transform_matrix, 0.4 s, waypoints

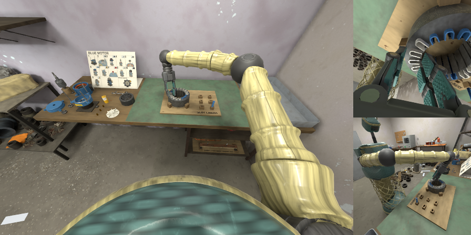R 829 -13 115, -40 -9 -91, 22 -98 0, 33. Base. Camera 130 -6 618, 67 -5 -74, -7 -100 0
matrix: 0.888 0.221 -0.403 0.829 0.202 -0.975 -0.090 -0.013 -0.413 -0.002 -0.911 0.115; gripper: 0.033
base: 0.000 0.000 0.000

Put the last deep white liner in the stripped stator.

matrix: 0.913 0.222 -0.344 0.826 0.209 -0.975 -0.074 -0.028 -0.351 -0.005 -0.936 0.167; gripper: 0.076
